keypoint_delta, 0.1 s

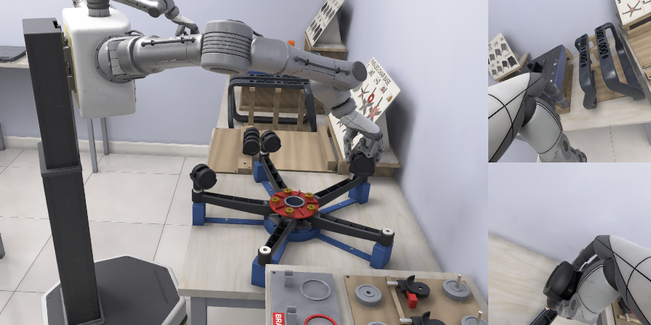R 338 579 1159, 0 100 0, 96 0 -29, 29, tips 14 21 134, 17 83 135, 7 48 68, -11 46 60. L -225 527 2113, 0 100 0, -92 0 -39, 53, tips 11 -4 134, 17 -98 136, 7 -47 80, -11 -44 71. Base. Camera 1620, 2 46 89, 100 -4 0

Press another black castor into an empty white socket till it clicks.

R533499453514499500484500506t504539487i504462488m500500500r500500500 L500500500496500498504500502t499500500i500500500m500500500r500500500
